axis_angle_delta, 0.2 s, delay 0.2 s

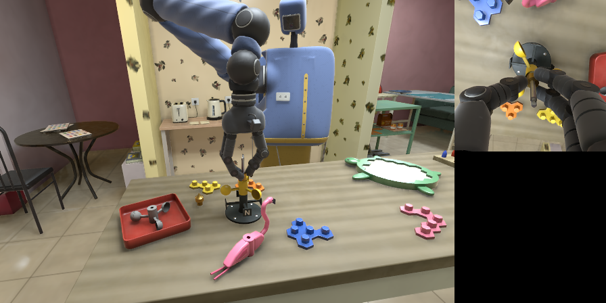R 770 -200 134, 0 0 -100, 38 -93 0, 6, tips 0 -15 176, 15 15 178, -15 13 178. Camera 1355 -154 403, -93 -14 -34, -14 99 -4

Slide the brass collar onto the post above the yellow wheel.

position: 0.0 -0.1 -0.1; rotation: 0.21 -0.13 0.97 0.5; gripper: 0.4; thumb: 0.0 0.1 0.0; index: 0.0 -0.1 0.0; middle: 0.0 -0.1 0.0
